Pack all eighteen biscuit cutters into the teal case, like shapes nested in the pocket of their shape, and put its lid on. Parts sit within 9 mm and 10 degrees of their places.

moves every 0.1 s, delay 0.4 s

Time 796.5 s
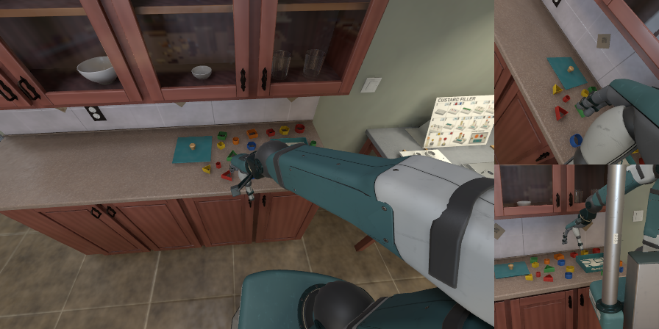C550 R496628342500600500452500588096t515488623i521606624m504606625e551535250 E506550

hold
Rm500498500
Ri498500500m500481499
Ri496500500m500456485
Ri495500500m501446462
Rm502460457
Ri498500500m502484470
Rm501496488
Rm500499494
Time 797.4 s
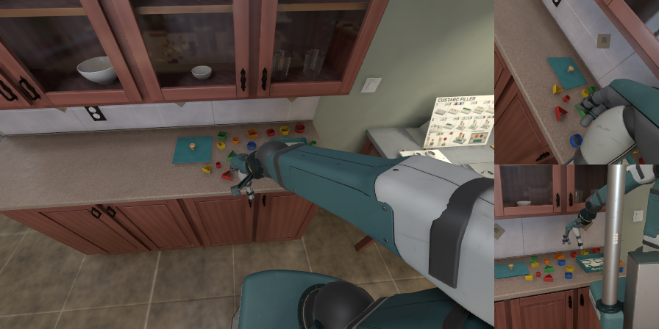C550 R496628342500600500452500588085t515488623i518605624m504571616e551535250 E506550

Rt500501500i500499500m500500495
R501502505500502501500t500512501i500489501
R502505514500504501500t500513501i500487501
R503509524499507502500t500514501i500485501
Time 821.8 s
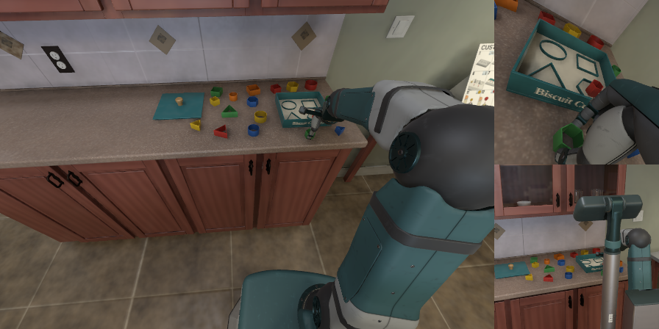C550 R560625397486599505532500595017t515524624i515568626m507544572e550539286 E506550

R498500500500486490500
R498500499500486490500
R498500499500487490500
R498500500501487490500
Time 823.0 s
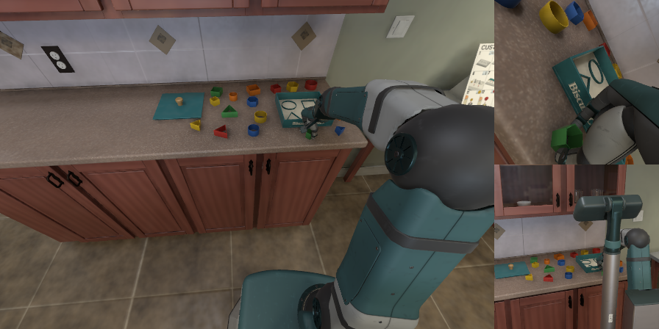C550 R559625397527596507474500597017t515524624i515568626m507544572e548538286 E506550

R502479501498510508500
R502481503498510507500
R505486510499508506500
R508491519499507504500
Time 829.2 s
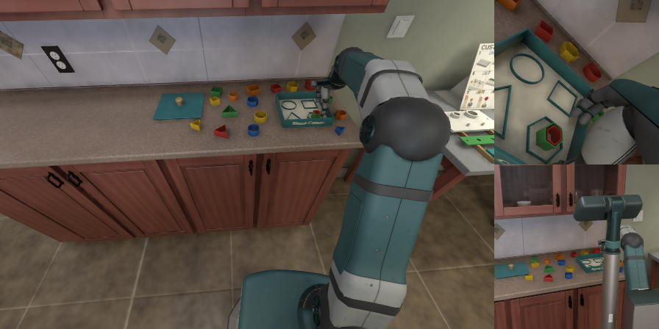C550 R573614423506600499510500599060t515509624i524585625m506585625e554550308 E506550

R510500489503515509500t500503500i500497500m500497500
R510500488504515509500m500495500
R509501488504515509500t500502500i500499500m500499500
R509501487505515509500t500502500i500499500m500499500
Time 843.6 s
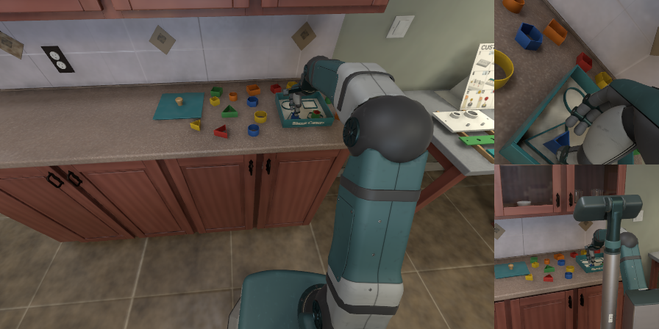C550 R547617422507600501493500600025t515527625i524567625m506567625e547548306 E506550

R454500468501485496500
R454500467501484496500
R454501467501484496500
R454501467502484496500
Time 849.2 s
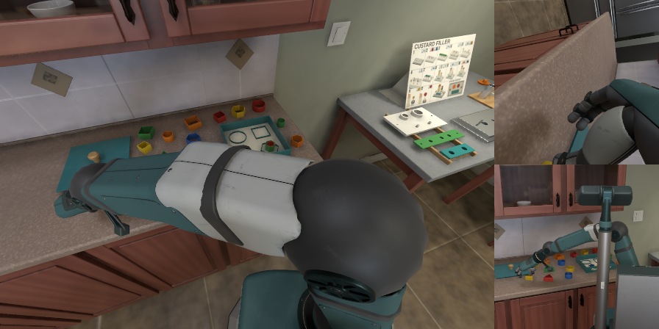C550 R405615317483581556404500471042t515518625i524575625m507575625e518540267 E506550

hold
hold
hold
hold
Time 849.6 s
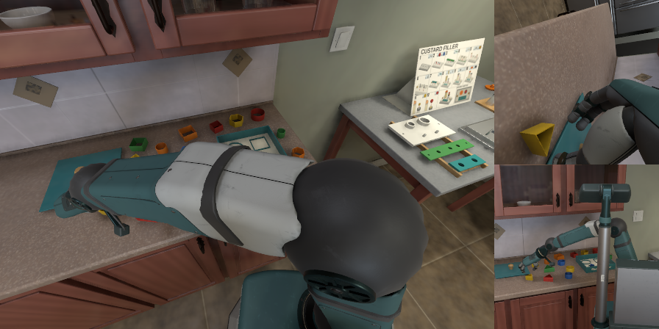C550 R405615317483581555404500471042t515518625i524575625m507575625e518540269 E506550

R500507500
R500515499500500500500
R500519500
R500518500
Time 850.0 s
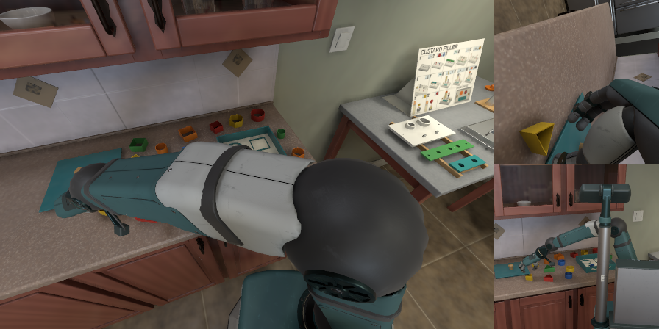C550 R405615317483581556404500471042t515518625i524575625m507575625e518540270 E506550

R500517500
R500515499
R500508500
R500502500
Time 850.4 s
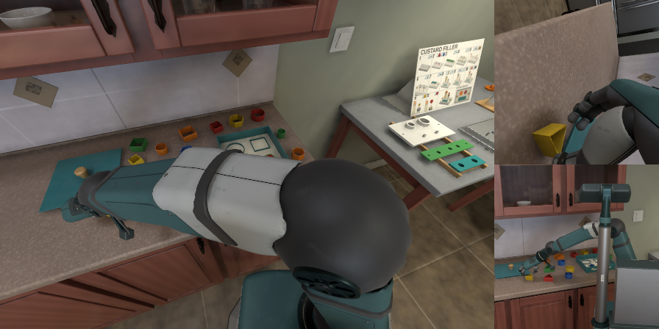C550 R405621317483581556404500471042t515518625i524575625m507575625e516540271 E506550

hold
Rt500507500i500496500m500495500
hold
Rt500506500i500496500m500495500
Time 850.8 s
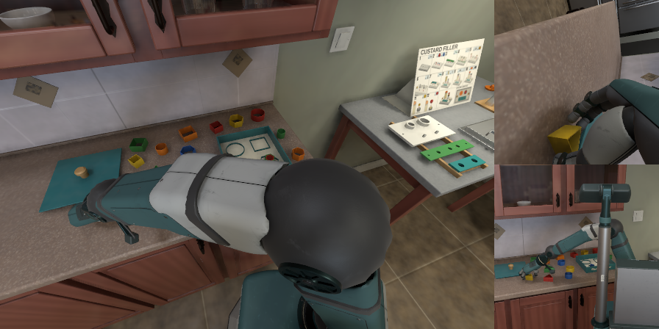C550 R405626317483581556404500471042t515518625i524575625m507575625e514541272 E506550

Rt500505500i500496500m500495500
Ri500496500
Rt500500499i500496501m500499500
Rt500503499i499500500m500499499
hold
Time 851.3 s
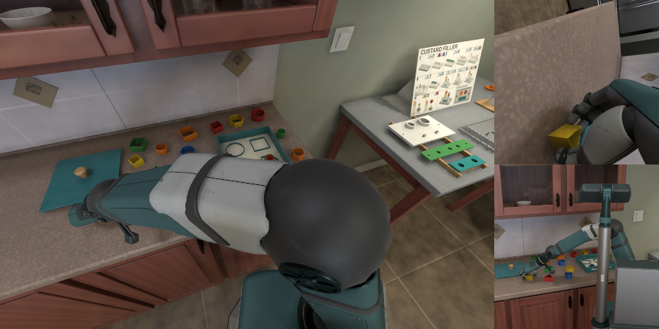C550 R405626317483581556404500471031t515524625i524571625m506570625e514541272 E506550

Ri500501499
Rt501503500
hold
hold
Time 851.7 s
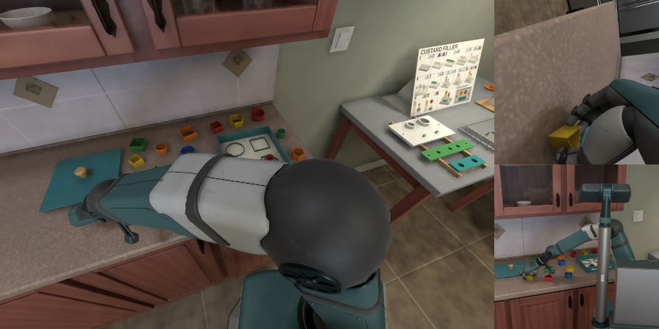C550 R405626317483581556404500471029t515525624i524569626m506569625e514541272 E506550

R500500500497502499500
R500499501494505498500
R499499502491508498500
R499499502488510498500
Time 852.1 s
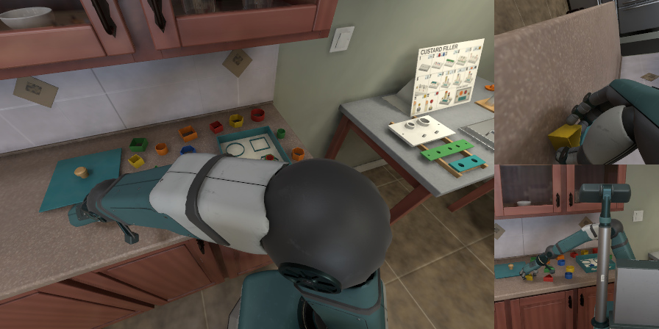C550 R405626317483581556404500471029t515526625i524570625m506569625e514541272 E506550

R499499502488512498500
R499499502488512498500
R499499502488512499500
R499499502489513500500
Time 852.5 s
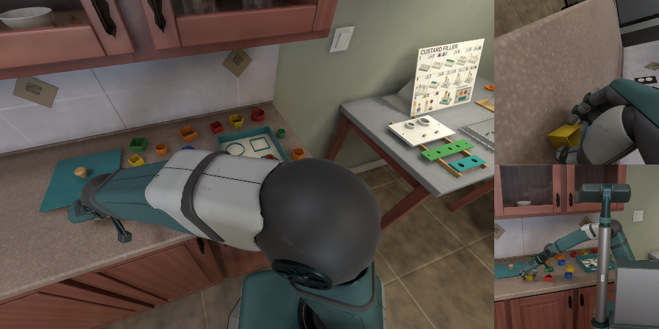C550 R404626317490587548402500479029t515526625i524570625m506569625e513542272 E506550

R499499502489513500500
R500499502489513500500t500502499i500498500
R500500502490513501500
R500499502490513502500
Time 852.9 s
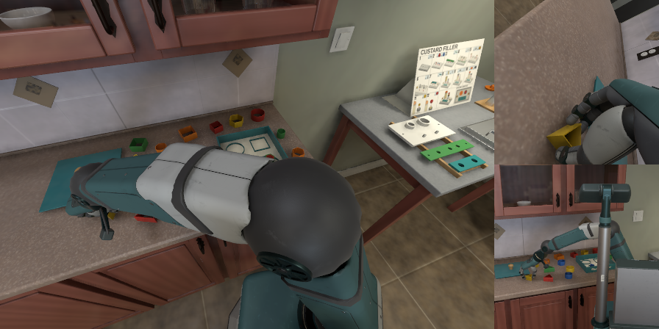C550 R404626317499594533400500497028t515526625i524570625m506568625e511543274 E506550

R500499502490514502500t499501500
R501500502490514502500
R501500502491514503500
R501499502491514504500
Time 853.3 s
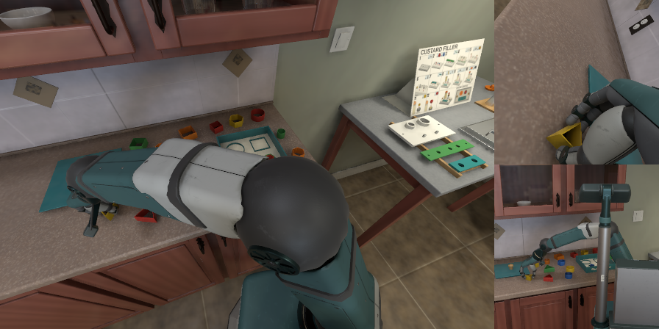C550 R404626317503598519401500514027t515527624i524570625m506568625e509544275 E506550

R501499502491514504500t501502500
R501500502492513504500
R501500502492513505500
R502500502492514506500i499499500m500499500
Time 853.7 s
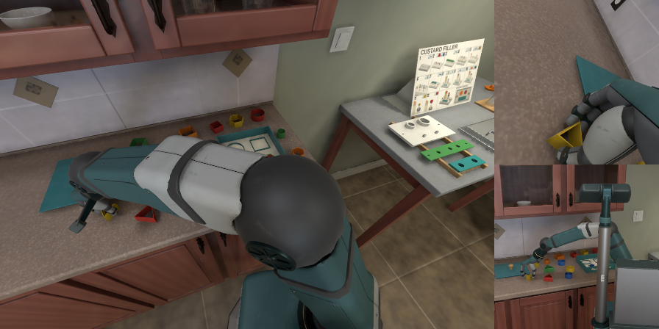C550 R404626318501600502407500537027t514526624i524569625m506568625e509544276 E506550

R502500501492513506500
R501500501493512505500
R501498501495508504500
R501494501498504502500
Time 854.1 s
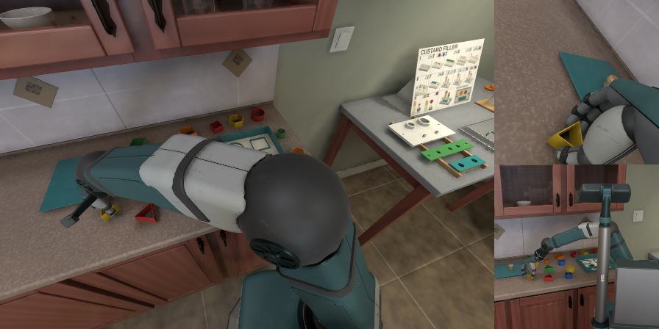C550 R404626318493599490417500555027t515527624i524569625m506568625e510544276 E506550

R501487500501498499500
R499481499504493496500
R499477499506490495500
R501478500506490496500
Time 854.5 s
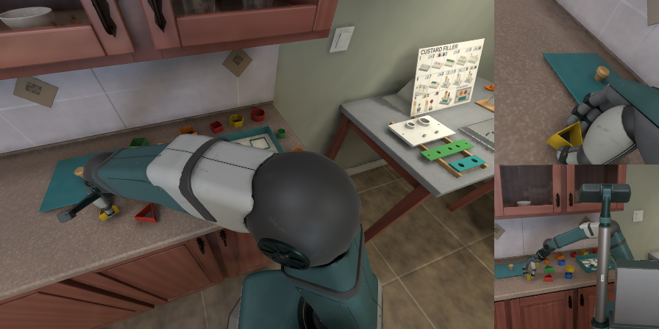C550 R404625318485597483425500566027t515527624i524569625m506568625e511543276 E506550

R508482502505493497500
R518487506503497497500
R530493512502501498500
R541498516501505500500
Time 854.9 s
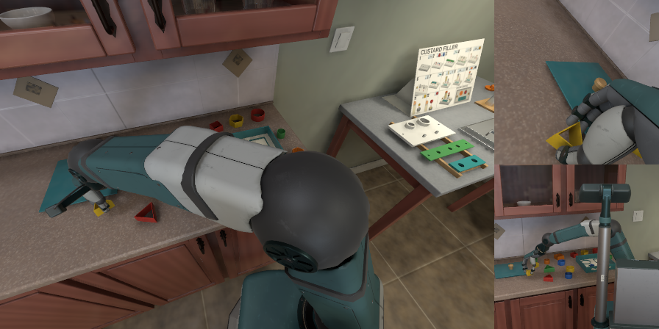C550 R405617318491599488419500559027t515527624i524569625m506568625e512543275 E506550

R547500519500508500500
R550500520500509499500
R550501521500509499500
R552501522500510499500
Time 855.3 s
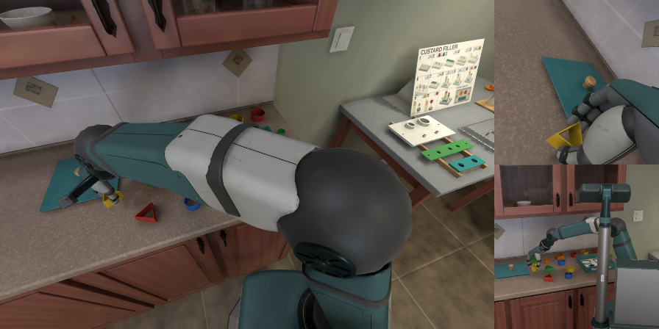C550 R414612322494600492418500557027t515527624i524569625m506568625e518540274 E506550

R552500522500510499500
R552500522500511499500
R552500522500511500500
R552500523500512499500
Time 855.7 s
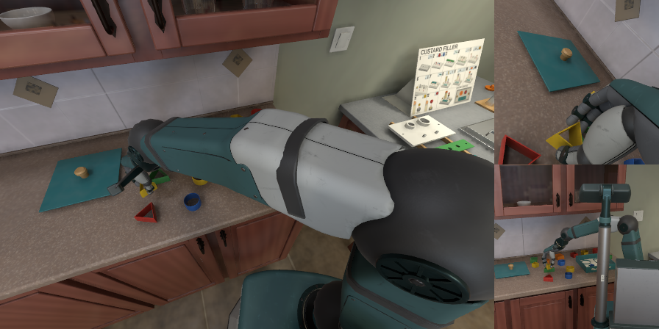C550 R435613329493599493426500567027t515527624i524569625m506568625e531536269 E506550

R553501523500512499500
R553501523500513499500
R554500523500514499500
R553500522500514499500
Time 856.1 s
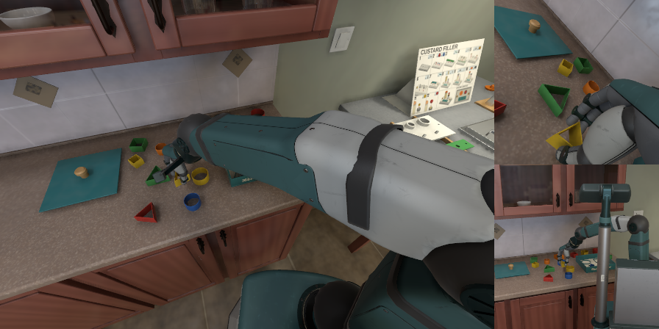C550 R456613338492599494438499578027t515527624i524569625m506568625e541534263 E506550

R551500522500513499500
R548500520500512499500
R539501517500510499500
R529501512500508500500
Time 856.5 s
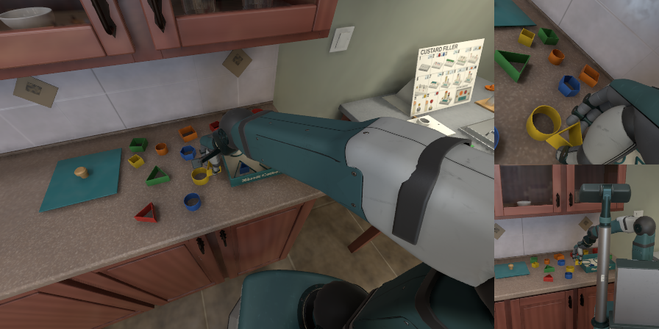C550 R477613346491599495454500589027t515527624i524569625m506568625e547534257 E506550

R517500508
hold
hold
R502500501
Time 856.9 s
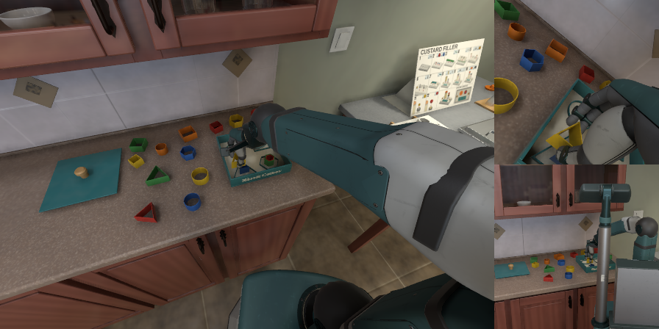C550 R493613353490599496467500594027t515527624i524569625m506568625e549534253 E506550

hold
R501500500500500500500
hold
hold
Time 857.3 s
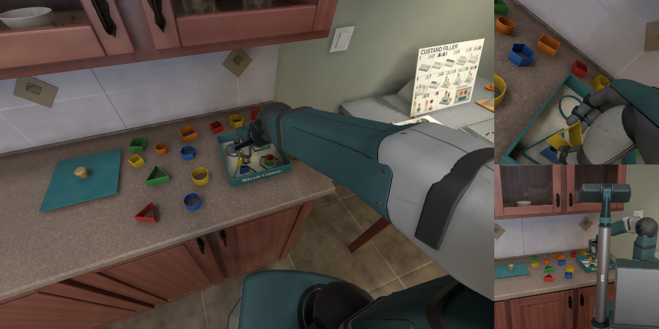C550 R497613354490599497471500596027t515527624i524569625m506568625e549534253 E506550

hold
R501505500501498498500
R501510500501496497500
R501513500
R500513500
R500513500
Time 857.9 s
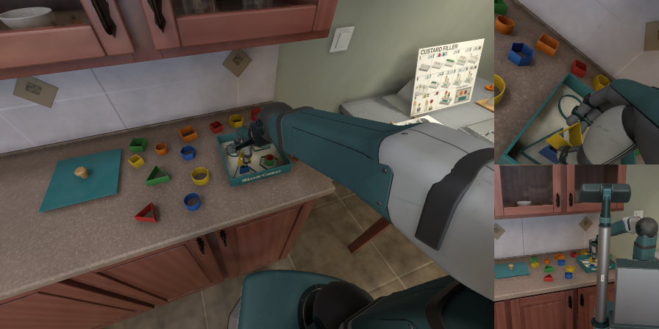C550 R497613354491600497471500596027t515527624i524569625m506568625e549534253 E506550

R500513501500501501500
R500513500
R500512500500501501500t499501500i500499500
R500507500
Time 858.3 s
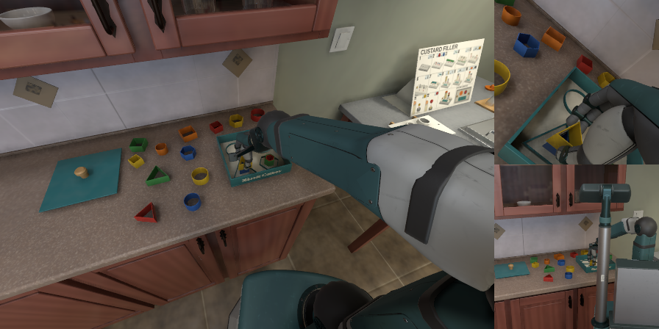C550 R497619355493600497468500595027t515527624i524569625m506568625e548534255 E506550

Rt500499500i500501500m500501500
Rt501497500i500504500m500504500
Rt501496500
Rt500497500
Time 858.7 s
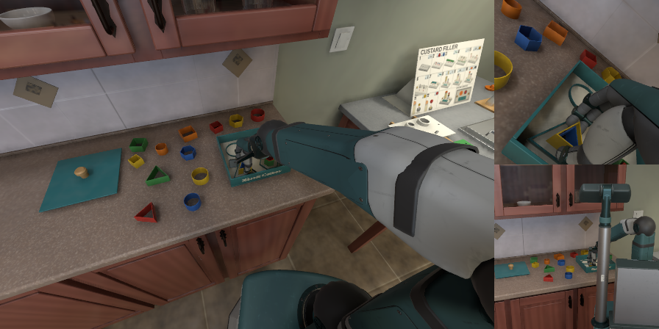C550 R497624355492600497469500595027t515526625i524569625m506568625e547534257 E506550

Rt500498500i500499500
Ri500499500
hold
hold
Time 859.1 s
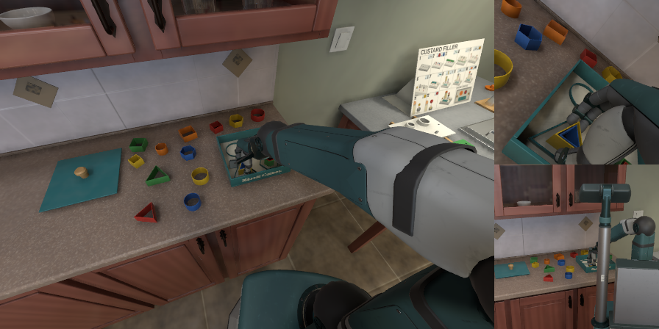C550 R497624355492600498469500595033t515524625i524572626m506571625e547534257 E506550

R500489500
R500479500
R497475497500497499500
R492479495501494498500t500494500i500505500m500505500
R487488493501491497500t500490500i500509500m500510500
R484495490501489496500i500508500
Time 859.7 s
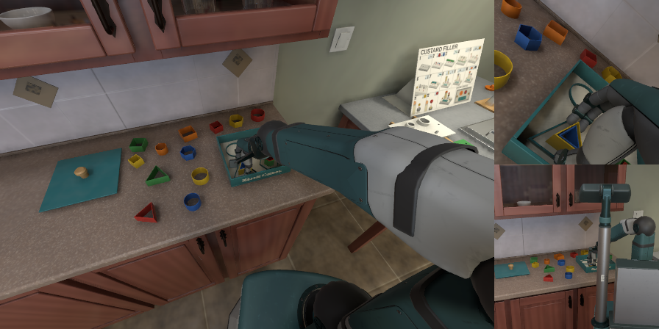C550 R497623355492600497469500595035t515522625i524572625m506572625e547534256 E506550

R480499488502486495500
R477500486503484495500
R475500484504483495500
R475500484504483495500
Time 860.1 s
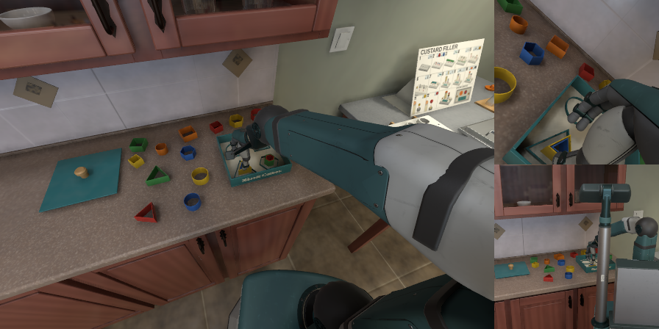C550 R494614353495600498462500592044t515517625i524577626m506577625e549534253 E506550

R475501483504483495500
R475501483504483495500
R475500483505483496500
R475500483505484496500
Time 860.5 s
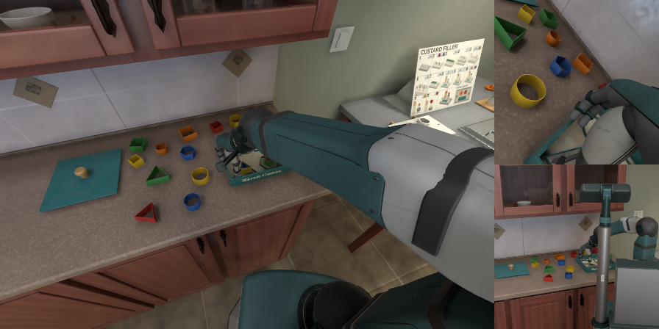C550 R486614348503600503442500581054t515513625i524581626m506582625e549534254 E506550

R475501482505484496500
R474501482505483497500
R474501481506483497500
R475501481506483497500
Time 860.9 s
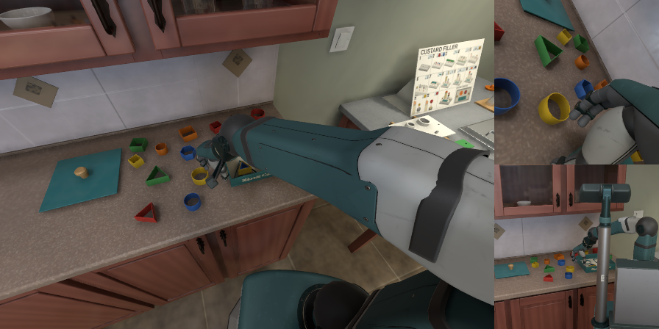C550 R476614341509599511423500564054t515512625i524581626m506582625e550534255 E506550

R474500481507483498500
R473500480507484499500
R473501479507484499500
R473501479507484499500
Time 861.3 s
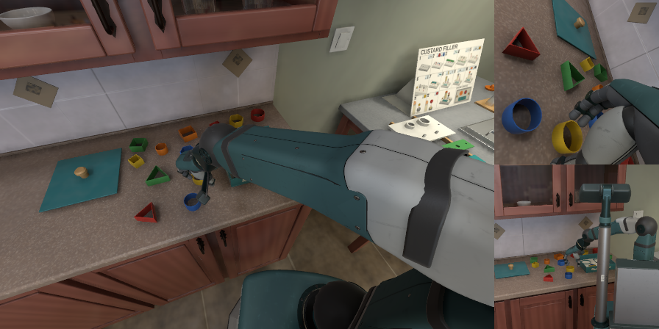C550 R466614335511597522410500543054t515512625i524581626m506582625e549534257 E506550

R473501479508484499500
R472501479508484500500
R471501478509484500500
R471501477508484501500
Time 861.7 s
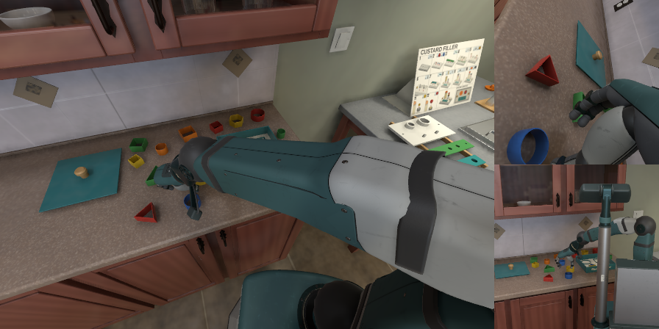C550 R455615328507594534402500520054t515512625i524581626m506582625e548534258 E506550

R473501478508486501500
R477502481507488501500
R483506487505492501500
R490509492503495501500
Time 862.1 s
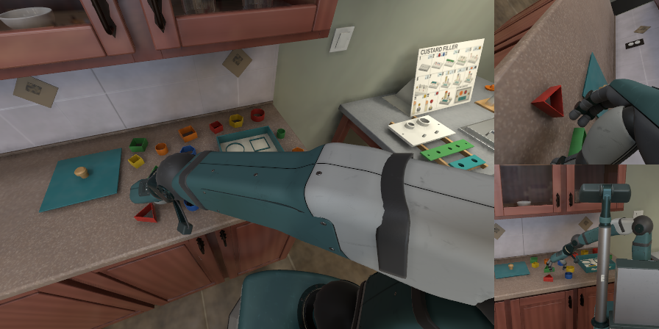C550 R443615320498589546400500496054t515512625i524581626m506582625e545534260 E506550

R496508495
hold
hold
hold
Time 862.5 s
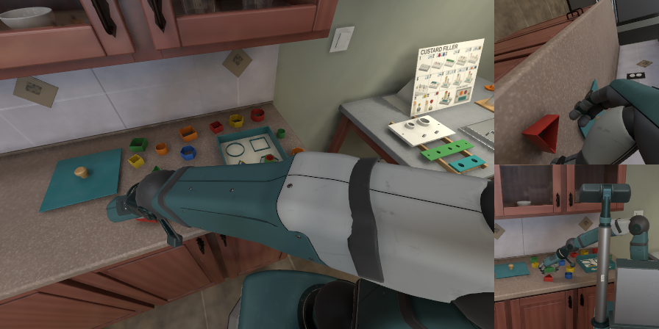C550 R434616314489583554402501479054t515512625i524581626m506582625e541534262 E506550

hold
hold
R499499500
hold
hold
